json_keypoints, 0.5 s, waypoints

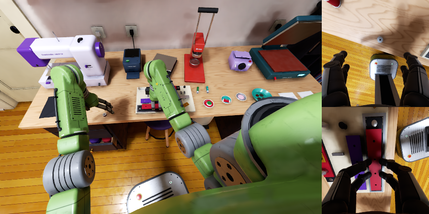R 504 -164 49, 0 0 -100, -94 33 0, 15, tips 18 -15 146, 18 16 147, -18 16 147, -18 -18 147. L 535 146 94, 0 0 -100, 0 -100 0, 126, tips 18 74 147, 18 -74 147, -18 -74 147, -18 74 147. Camera 99 -26 675, 51 -21 -84, -37 -93 0
{"right": {"points": [503.5, -164.3, 168.6, 520.6, -170.1, 48.6, 487.1, -158.4, 48.5], "thumb": [18.4, -15.3, 146.5], "index": [18.4, 16.1, 147.1], "middle": [-18.4, 16.4, 147.2], "ring": [-18.4, -17.6, 147.4]}, "left": {"points": [535.3, 146.3, 214.0, 535.0, 73.3, 93.9, 535.0, 219.4, 94.0], "thumb": [18.4, 74.0, 146.6], "index": [18.4, -74.1, 146.5], "middle": [-18.4, -74.1, 146.5], "ring": [-18.4, 74.1, 146.5]}}

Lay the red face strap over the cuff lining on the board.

{"right": {"points": [502.3, -164.1, 163.7, 512.2, -167.5, 43.8, 492.8, -160.5, 43.7], "thumb": [18.4, -8.2, 143.5], "index": [18.4, 3.5, 142.1], "middle": [-18.4, 3.8, 142.2], "ring": [-18.4, -4.4, 142.4]}, "left": {"points": [535.0, 146.2, 214.0, 534.7, 73.3, 94.0, 534.7, 219.4, 94.1]}}
